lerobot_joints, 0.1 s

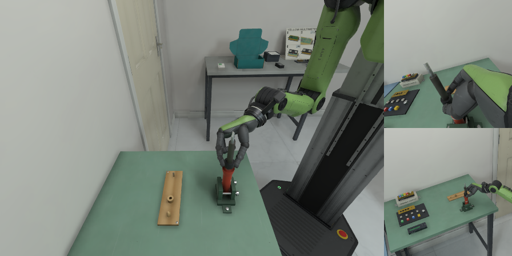R joints -2 -2 115 -50 65, 554 -124 141, 59 56 -58, 69 -73 0, 7, tips 11 32 123, 16 65 126, 6 45 63, -10 42 56. Torso joints 757. Base. Camera 813 81 473, -47 -67 -57, -81 59 -2
{"j1.pos": -1.9, "j2.pos": -1.6, "j3.pos": 114.6, "j4.pos": -50.3, "j5.pos": 65.1, "grip.pos": 8, "thumb_x.pos": 10.7, "thumb_y.pos": 32.1, "thumb_z.pos": 123.2, "index_x.pos": 16.0, "index_y.pos": 64.6, "index_z.pos": 126.0, "middle_x.pos": 6.5, "middle_y.pos": 44.5, "middle_z.pos": 63.3, "ring_x.pos": -9.9, "ring_y.pos": 42.0, "ring_z.pos": 56.3, "t1.pos": 756.7, "forward.pos": 0.0, "left.pos": 0.0, "turn_left.pos": 0.0}

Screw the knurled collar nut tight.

{"j1.pos": -4.5, "j2.pos": -1.2, "j3.pos": 112.6, "j4.pos": -40.4, "j5.pos": 70.9, "grip.pos": 0, "thumb_x.pos": 21.7, "thumb_y.pos": 67.9, "thumb_z.pos": 106.7, "index_x.pos": 22.6, "index_y.pos": 27.1, "index_z.pos": 106.5, "middle_x.pos": 6.5, "middle_y.pos": 45.4, "middle_z.pos": 62.4, "ring_x.pos": -9.9, "ring_y.pos": 42.9, "ring_z.pos": 55.3, "t1.pos": 756.7, "forward.pos": -0.1, "left.pos": 0.0, "turn_left.pos": 0.0}
